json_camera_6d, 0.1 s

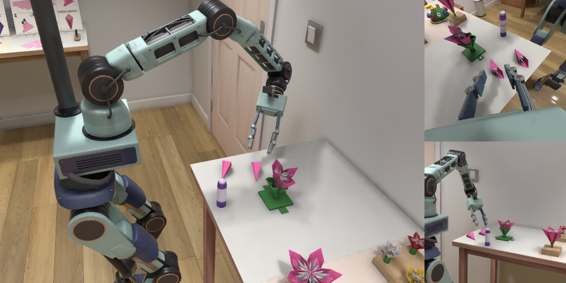R 162 12 1135, -28 93 -24, -96 -24 18, 52. Base. Camera 725, 1 -82 -57
{"arm": {"position": [0.162, 0.012, 1.135], "rotation": [-0.109, -0.283, -0.953, -0.955, -0.236, 0.180], "gripper": 0.052}, "base": [0.000, 0.000, 0.000]}

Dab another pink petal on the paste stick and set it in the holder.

{"arm": {"position": [0.160, 0.017, 1.135], "rotation": [-0.110, -0.283, -0.953, -0.955, -0.236, 0.180], "gripper": 0.052}, "base": [0.000, 0.000, 0.000]}
